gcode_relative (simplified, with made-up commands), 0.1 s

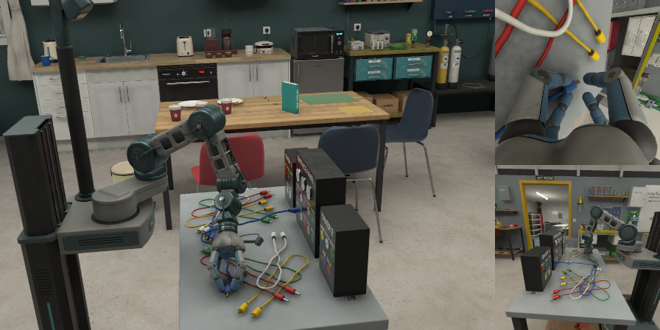R 403 -281 29, -9 -76 -64, -76 -36 54, 34, tips 0 -26 157, 27 0 157, 0 27 157, -26 0 157. Base. Camera 348 -1524 862, 9 93 -35, 99 -11 -3

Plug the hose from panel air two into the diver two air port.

G91 G1 X0.4 Y1.3 Z-1.7 A0.0 B0.0 C0.0 S13.8
M100 (thumb) 0.0 1.2 0.0
